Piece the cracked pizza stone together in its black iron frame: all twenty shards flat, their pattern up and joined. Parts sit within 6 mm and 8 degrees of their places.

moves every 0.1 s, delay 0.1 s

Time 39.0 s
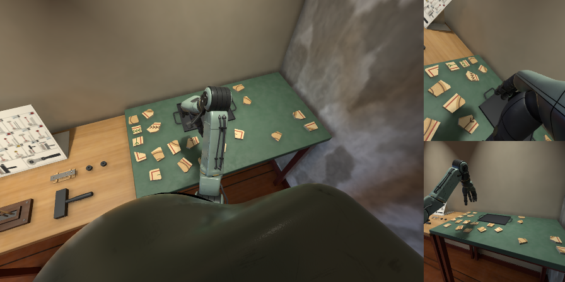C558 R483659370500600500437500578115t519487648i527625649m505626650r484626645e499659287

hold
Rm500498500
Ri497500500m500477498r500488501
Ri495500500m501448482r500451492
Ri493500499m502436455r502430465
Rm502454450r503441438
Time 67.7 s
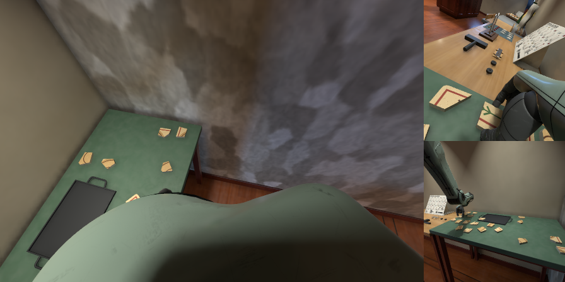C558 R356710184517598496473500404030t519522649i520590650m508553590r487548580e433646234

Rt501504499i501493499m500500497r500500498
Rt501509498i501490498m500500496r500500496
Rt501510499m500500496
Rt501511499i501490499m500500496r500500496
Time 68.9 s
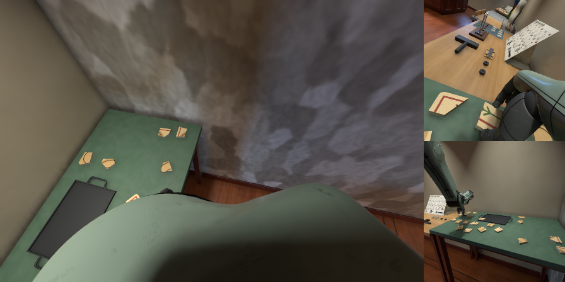C558 R356704187516598493458500409029t520522649i519588650m508553577r487550569e438650235

R501493526501532499500
R501495528501534499500
R501495529501534500500
R502496529501534499500
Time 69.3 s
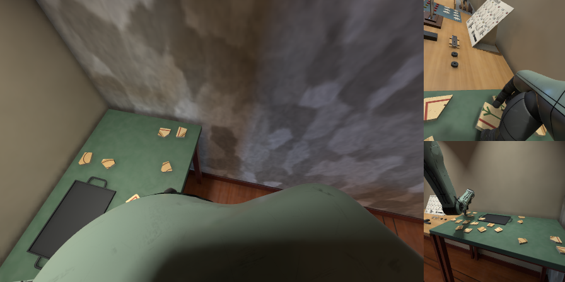C558 R356701199512598487420502440030t519522649i519588650m508554576r487551568e452659240

R502497528501535499500
R501497528501535499500
R501497528501534499500
R502498528501534499500
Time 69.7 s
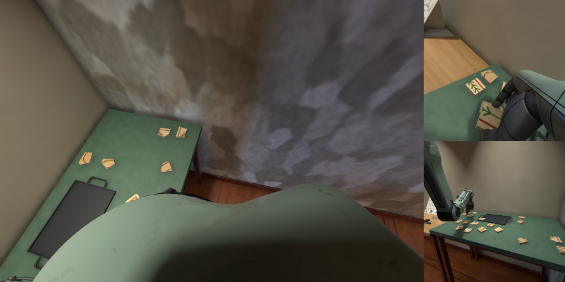C558 R356699212505598482401503490030t519522648i519588650m508554576r487551568e464663241

R502499528501535499500
R501499528501535499500
R501500528501535499500
R501501528500534499500
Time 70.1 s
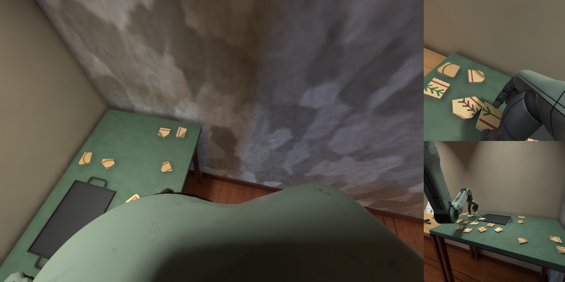C558 R356698225497598481410505543030t519522648i519588650m508554576r487551568e469665241

R501501528500534499500
R501501528501535499500
R501501527501535498500
R501502527500535498500
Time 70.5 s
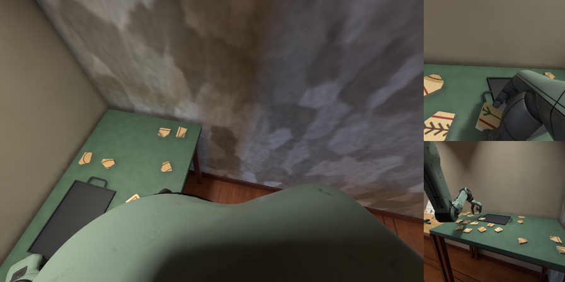C558 R357699237488598484444506583030t519522648i519588650m508554576r487551568e467664240

R500503527500535499500
R501504527500534499500
R501505525500531499500
R500506522500528499500
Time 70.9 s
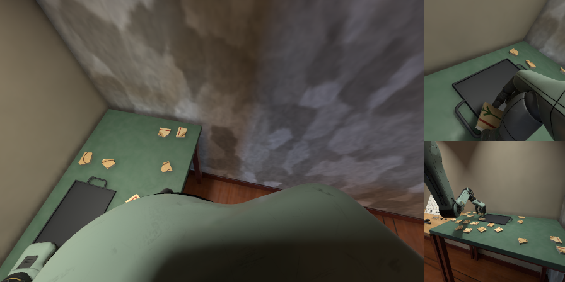C558 R357700250482598491494508599030t519522648i519588650m508554576r487551568e458661239

R500507516500522499500
R500507512500515499500
R500504506500507499500
R500501501500502500500
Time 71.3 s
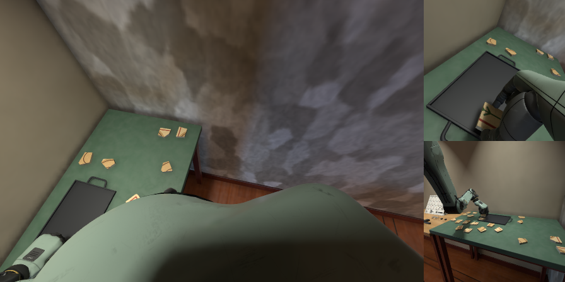C558 R357703257481598496523509597030t519522648i519588650m508554576r487551568e450657240

hold
hold
hold
R500506500
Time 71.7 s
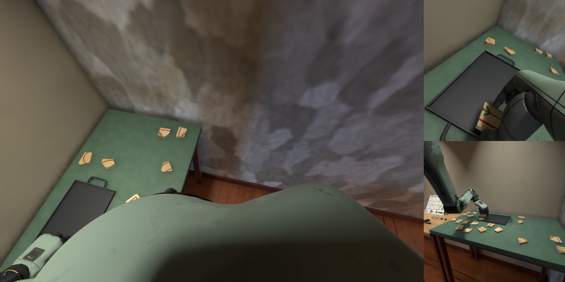C558 R357703257480598496524509597030t519522648i519588650m508554576r487551568e450657240

R500512500
R500512500
R500509500
R501505499
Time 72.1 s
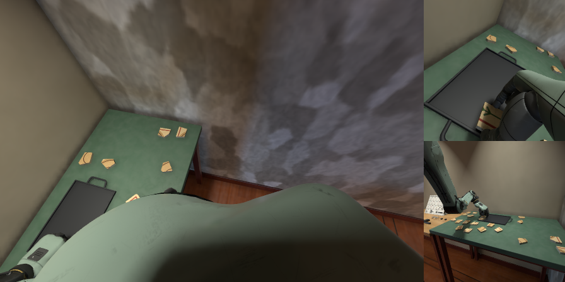C558 R357708257481598496524509597030t519522648i519588650m508554576r487551568e450657240

R501502498
R502501498
R502500498
hold
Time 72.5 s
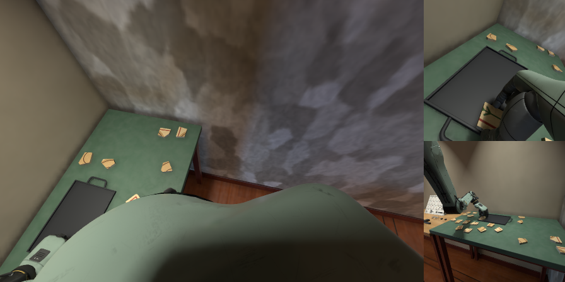C558 R358709256480598496524509597030t519522648i519588650m508554576r487551568e451658239

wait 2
Rt500505499i501495499
R500498500t501500500i500499500
R500497500t500499500i500501500
R500496500
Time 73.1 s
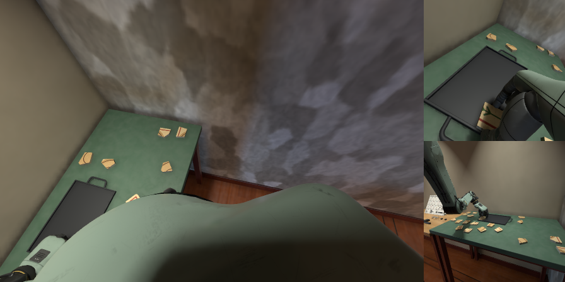C558 R358709256480598496524509597031t519521648i519589650m508554576r487551568e451658239

R500492500t500499500i500501500
R501487502i500502500m500500501r500500501
R505487512500503499500t500495500i500506500m500499505r500498505
R508490524500507499500t500494500i500508500m500498509r500499506
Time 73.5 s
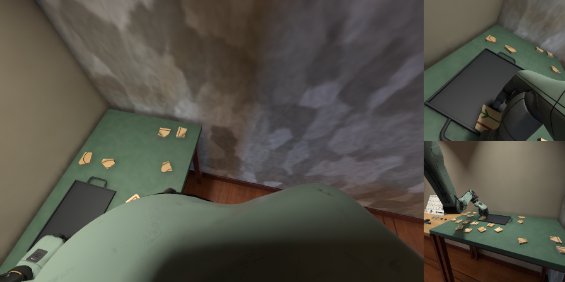C558 R358705256480598496524509597033t519520648i519590650m508554576r487551568e451658239

R513492537501510500500i500506500m500498509r500499507
R517492547501513500500t500498500m500500507r500499507
R521493553501515499500m500501505
R524495556501516499500
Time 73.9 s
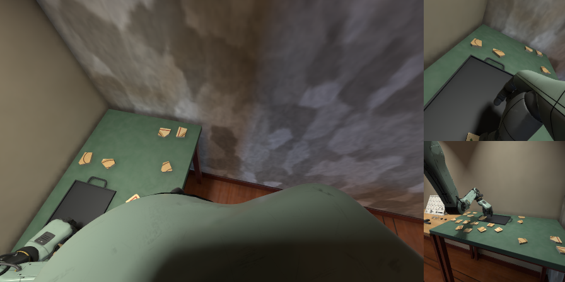C558 R363701272480598499538508592041t519514649i519597650m508552586r487549576e452658244

R526496557501516499500r500500502
R527496557502516499500r500500501
R529497556502516499500
R530497555501516499500
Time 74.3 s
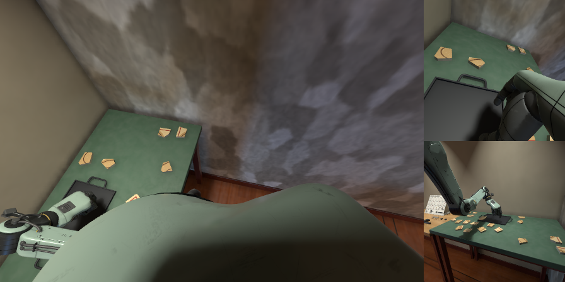C558 R374699297482598505559507580041t519514648i519598650m508553589r487548580e453659253

R531498554501516499500
R533498553502516499500
R535499553502516499500
R536499552501516499500
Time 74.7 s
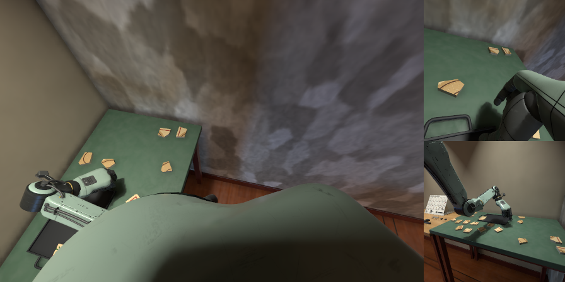C558 R389698322484598510577506564041t519514648i519598650m508553589r487548580e455658262

R537499551501515498500
R538499550501515498500
R539500549501516499500
R541501547501516499500
